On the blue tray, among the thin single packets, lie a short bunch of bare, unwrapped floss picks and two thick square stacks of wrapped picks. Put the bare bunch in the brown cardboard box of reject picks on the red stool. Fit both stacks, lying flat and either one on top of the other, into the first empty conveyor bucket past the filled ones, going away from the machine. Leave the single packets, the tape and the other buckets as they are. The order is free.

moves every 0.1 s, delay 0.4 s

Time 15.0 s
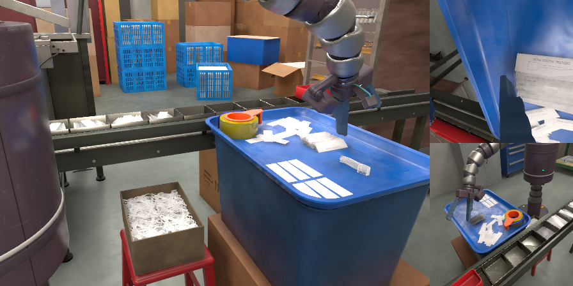C522 R587575472527584546419546463108e517482412

R494489496499500502500
R498481499499500502500
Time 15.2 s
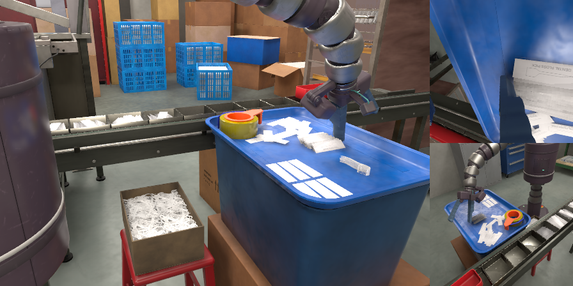C522 R585577471525585546419544462108e517484412

R492475498499500506500
R481475492499500511500
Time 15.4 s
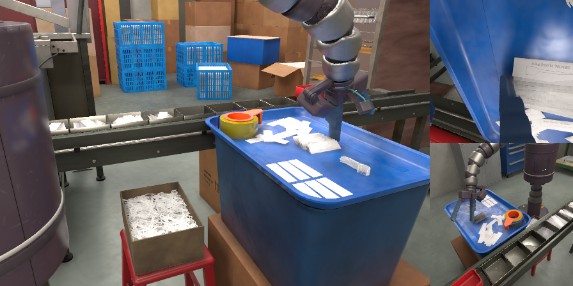C522 R581577469522587545417541462108e517479411

R472482487499501515500
R466489483499501518500
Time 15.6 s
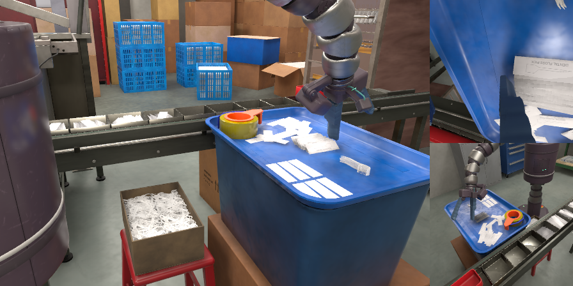C522 R580574469521587544416540462108e517476412

R466491483499500518500
R469491485499500517500
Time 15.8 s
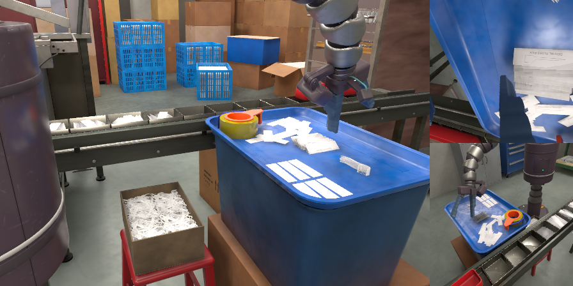C522 R577568468515589543414533462108e518470411

R473493488499500515500
R477494490499500512500
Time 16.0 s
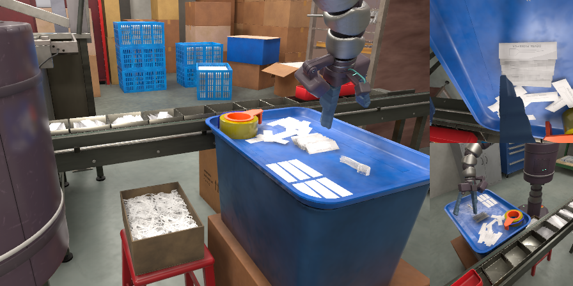C522 R571567465507590543411525463108e518469410

R484495492499500509500
R490495494499500506500
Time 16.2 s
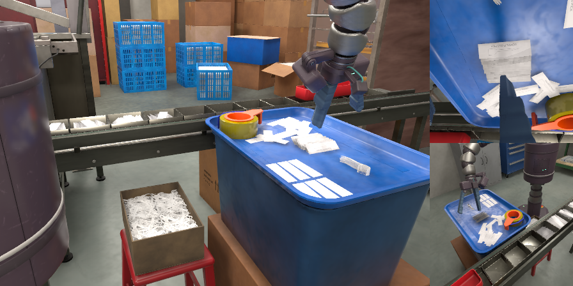C522 R563565461494590542408511463108e520467406

R494497496500500504500
hold
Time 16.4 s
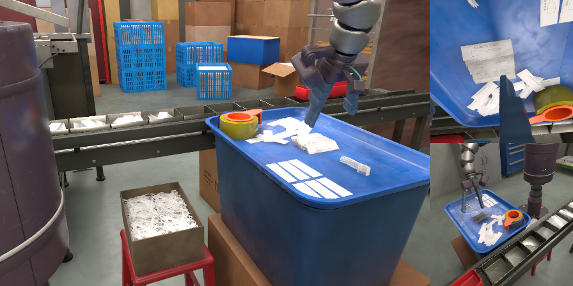C522 R559564459487590542407504463108e520467405

hold
hold
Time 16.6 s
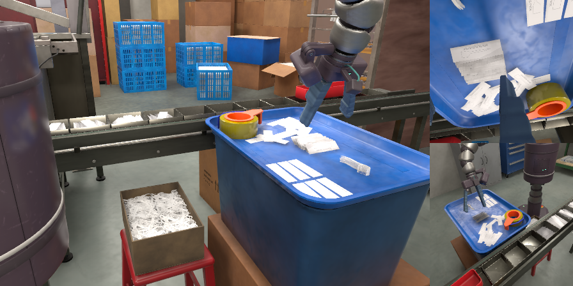C522 R555563458482589541407498463108e521468404

hold
hold
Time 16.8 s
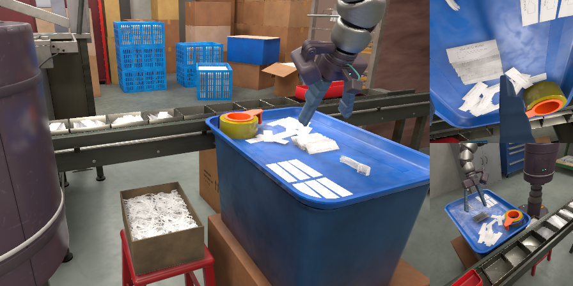C522 R555563458481589541407497464108e521468404

R495504505500499500500
R490511512499499500500
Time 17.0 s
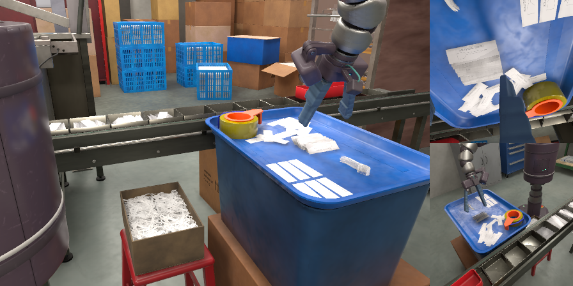C522 R555563458480589541407496464108e521469404

R487517517499499500500
R487519518499499500500
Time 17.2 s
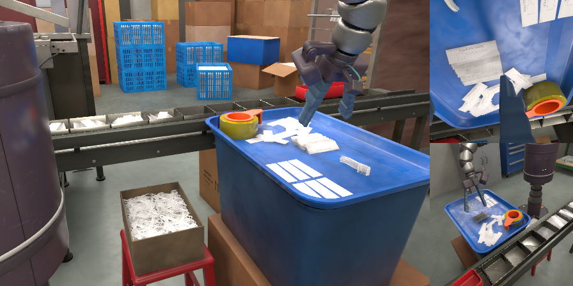C522 R555563458480589541407496463108e521469404

R490520513
R493519506
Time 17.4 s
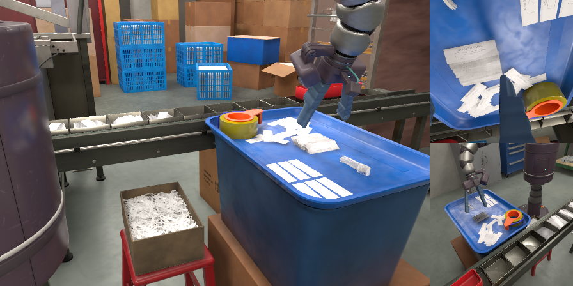C522 R553566460479589540407495463108e520472406

R497515501e501519498
R499509500e503514496
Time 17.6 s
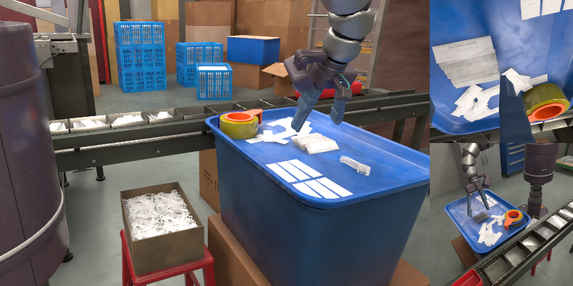C522 R551570463479589539408495462108e520474407

R499504500e501508498
Re500504500
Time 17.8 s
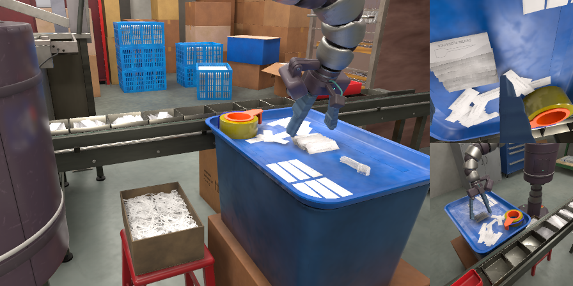C522 R549575466478590539408494462108e519479410

hold
R499498499500500500471
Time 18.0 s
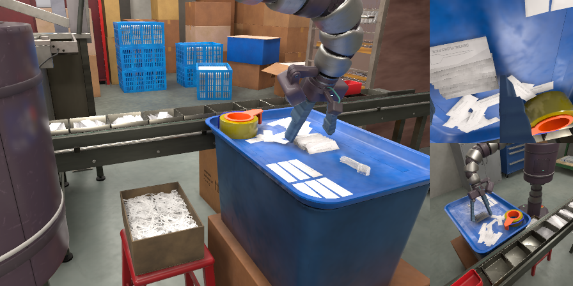C522 R549578466478590539408494462108e519484409

hold
hold
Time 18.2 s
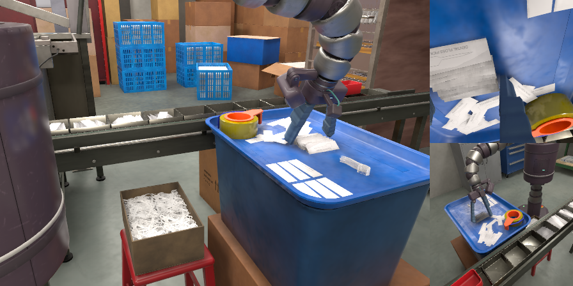C522 R549579466479590539408495462108e519484409

hold
hold
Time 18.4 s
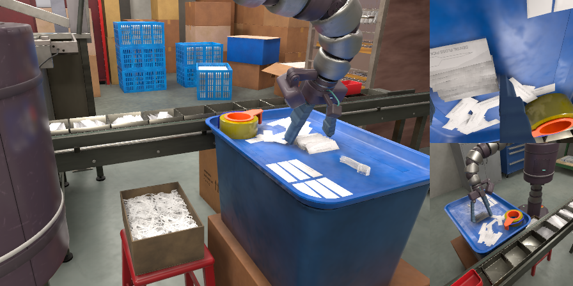C522 R549579466479590539408495462108e519484409

hold
hold
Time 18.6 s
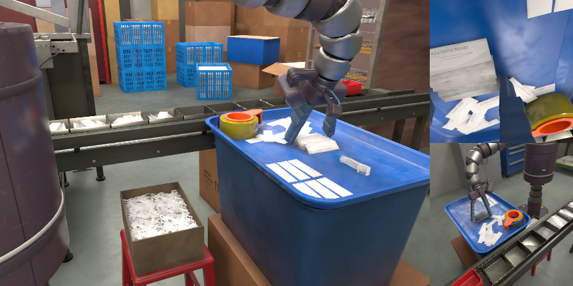C522 R549579466478590539408495462108e519484409

hold
hold
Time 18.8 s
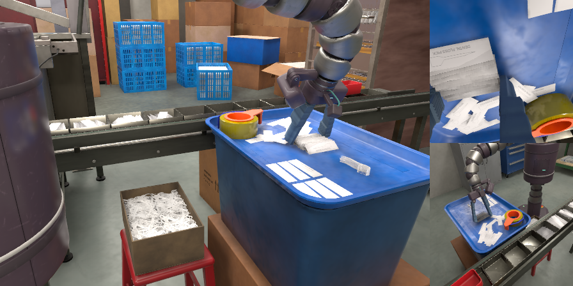C522 R549579466479590539408495462094e519484409

hold
hold
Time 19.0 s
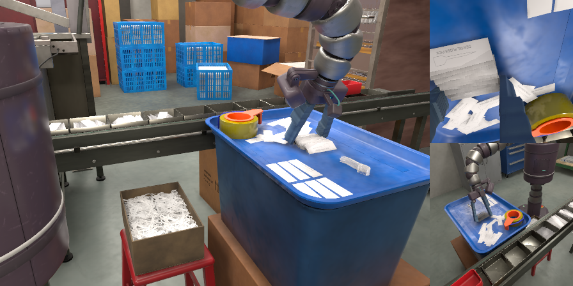C522 R549579466479590539408495462087e519484409

R498489499
R498478500
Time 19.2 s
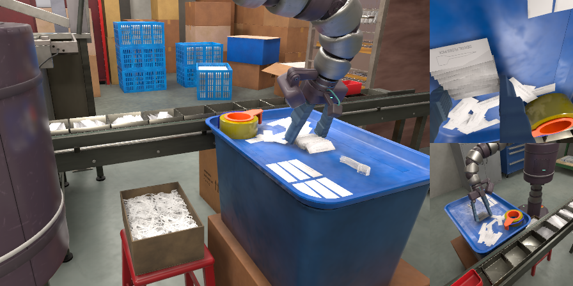C522 R549579466479590539408495462083e519484409

R497464501
R493456503
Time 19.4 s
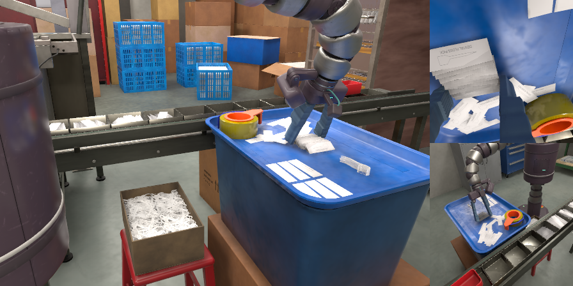C522 R549579466479590539408495462081e519484409

R486452510502500501500
R478457517504500502500
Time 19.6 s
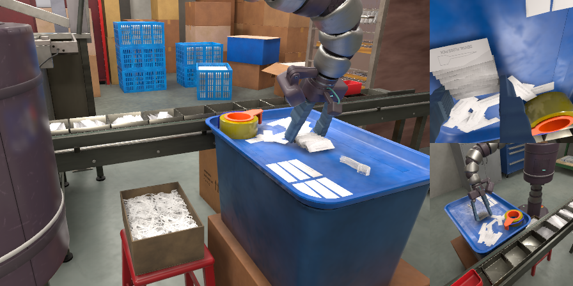C522 R549576466479590539408495462081e519482409

R469463522506499503500
R463470527506499504500
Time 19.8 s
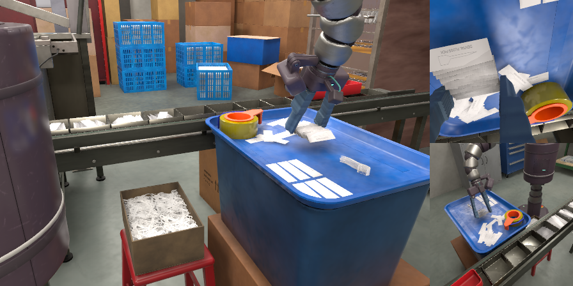C522 R548568466479589539408495462080e519474410

R460479529506499504500
R458484530507499504500
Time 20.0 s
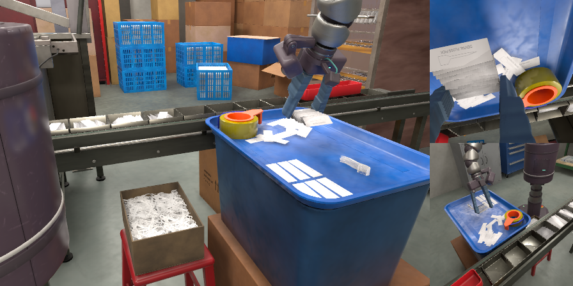C522 R545559469479588542407496462080e518462410

R458489530508499504500
R457492531508499504500
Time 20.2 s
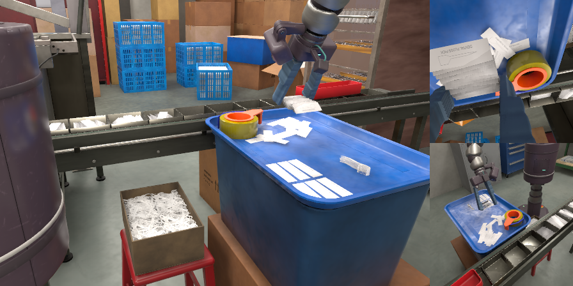C522 R538552474477586546408495462080e515453411

R457496531507499504500
R458498530506500503500
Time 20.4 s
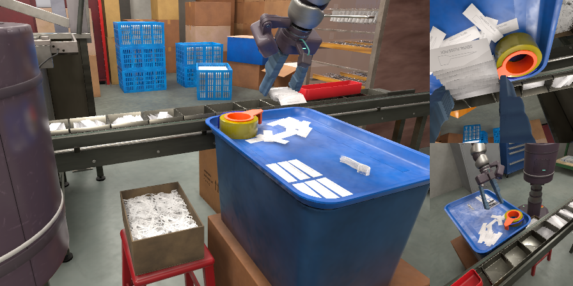C522 R527547483474582551408495461080e510446415

R458496530507500503500
R456497530507500503500
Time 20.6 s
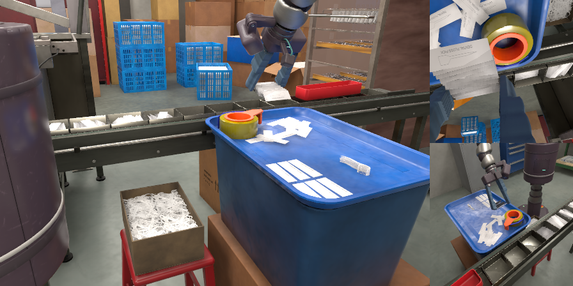C522 R520546488472579555408495460080e508445416

R459497531507500503500
R457499530507499503500
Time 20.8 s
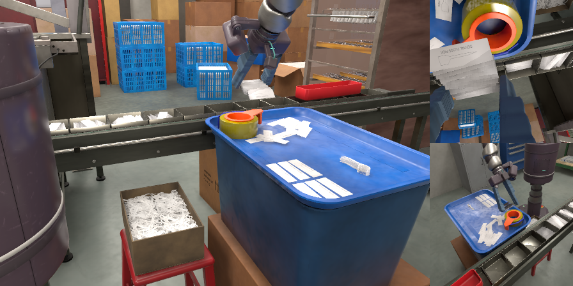C522 R511546495470576558409495460080e504445420

R457503529507499503500
R460507529506500503500
